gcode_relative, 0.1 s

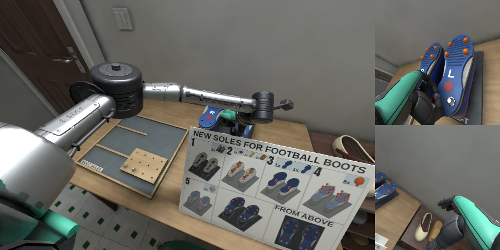R 480 -336 551, 0 0 -100, 100 0 0, 96, tips 15 -12 123, 21 106 124, 4 106 125, -13 107 122, -28 104 102. L 543 8 134, 0 0 -100, -82 -57 0, 4, tips 18 -33 106, 18 -59 108, 7 -45 63, -10 -43 56, -22 -42 51. Base. Head 20 39. Camera 127 28 556, 66 27 -70, 34 -94 -4

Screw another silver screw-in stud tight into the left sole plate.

T2 G91 G1 X-0.1 Y0.0 Z-0.5 A0.1 B0.0 C-11.5 S0.0
T2 M100 (index) 0.6 1.0 -1.0
